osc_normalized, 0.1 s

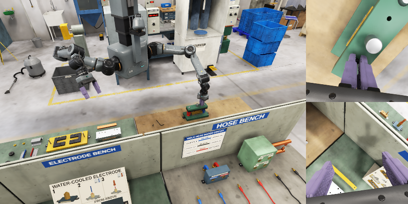R 301 -521 1444, 59 -1 -81, 34 -90 26, 94. L 560 372 986, 0 0 -100, -99 10 0, 9. Base. Camera 1207 -856 2072, -58 53 -62, 69 72 -3

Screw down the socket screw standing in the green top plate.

[0.000, 0.000, 0.000, 0.000, 0.000, 0.000, -1.00, 0.000, 0.000, 0.000, 0.000, 0.000, 0.000, 0.50, 0.000, 0.000, 0.000]
